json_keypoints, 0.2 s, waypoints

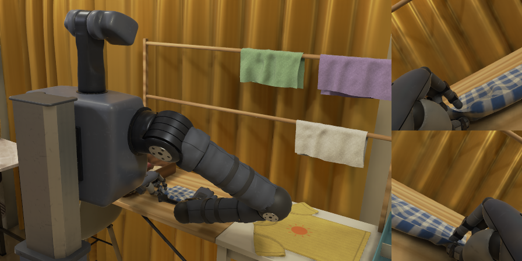R 449 -153 22, 65 14 -75, 76 -9 64, 0, tips 14 38 124, 17 52 126, 7 45 63, -10 43 56, -22 42 51. L 474 40 23, 60 -28 -75, -76 9 -64, 6, tips 15 -32 124, 16 -61 125, 7 -44 71, -10 -40 64, -21 -39 57. Base. Camera -715 -689 680, 86 43 -28, 46 -89 4
{"right": {"points": [371.8, -169.1, 112.0, 441.8, -151.9, 15.5, 457.0, -153.7, 28.3], "thumb": [13.7, 38.3, 124.1], "index": [16.5, 52.2, 125.5], "middle": [6.6, 44.8, 63.0], "ring": [-9.9, 42.7, 56.1], "little": [-21.6, 41.6, 51.0]}, "left": {"points": [402.7, 72.7, 113.2, 464.5, 40.9, 14.5, 484.4, 38.5, 31.2], "thumb": [15.0, -31.6, 124.1], "index": [15.9, -60.9, 125.3], "middle": [6.6, -44.5, 71.5], "ring": [-9.6, -40.3, 63.5], "little": [-21.3, -39.0, 57.5]}, "base": [0.0, 0.0, 0.000]}

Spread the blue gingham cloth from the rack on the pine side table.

{"right": {"thumb": [16.5, 52.1, 119.2], "index": [18.8, 37.9, 119.6], "ring": [-10.0, 42.9, 55.9], "little": [-21.3, 41.3, 51.1]}, "left": {"points": [404.5, 71.9, 115.2, 463.8, 40.3, 14.5, 488.6, 37.4, 35.3], "thumb": [15.3, -27.3, 124.5], "index": [15.1, -66.6, 125.1], "middle": [6.6, -43.7, 73.5], "ring": [-9.7, -40.4, 65.4], "little": [-21.0, -39.1, 59.2]}}
